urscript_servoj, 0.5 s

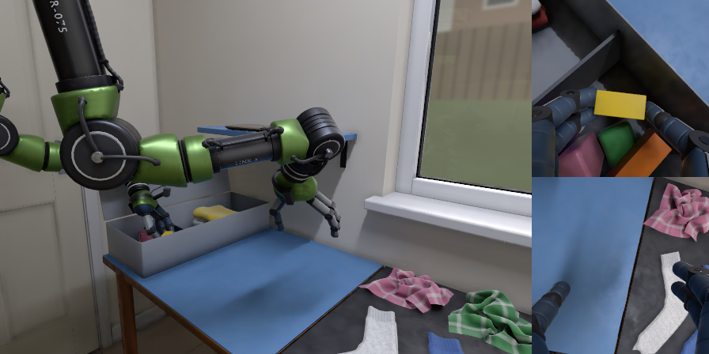R joints 34 3 97 39 -110 39, 491 -379 202, 44 0 -90, 28 -95 14, 109, tips 0 -64 145, 12 63 147, -12 63 146. L joints -6 -7 85 45 -91 32, 413 66 78, 31 -34 -89, -75 -66 -1, 44, tips 0 30 145, 12 -31 147, -12 -31 146. Torso joints 803. Base. Camera -89 -759 467, 74 64 -22, 66 -76 1
servoj([0.5967, 0.0503, 1.6899, 0.6837, -1.9194, 0.6801]) # right
rq_move(34) # right
set_thumb([0.000, -0.064, 0.145]) # right
set_index([0.012, 0.063, 0.147]) # right
set_middle([-0.012, 0.063, 0.146]) # right
servoj([-0.1027, -0.1261, 1.4796, 0.7806, -1.5895, 0.5618]) # left
rq_move(166) # left
set_thumb([0.000, 0.030, 0.145]) # left
set_index([0.012, -0.031, 0.147]) # left
set_middle([-0.012, -0.031, 0.146]) # left
set_torso([0.803])
set_base([0.000, 0.000, 0.0000])

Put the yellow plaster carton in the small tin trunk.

rq_move(33) # right
servoj([-0.1009, -0.1199, 1.4461, 0.7817, -1.5659, 0.5481]) # left
rq_move(196) # left
set_thumb([0.000, 0.018, 0.142]) # left
set_index([0.012, -0.020, 0.144]) # left
set_middle([-0.012, -0.020, 0.144]) # left
set_base([0.000, 0.000, 0.0003])
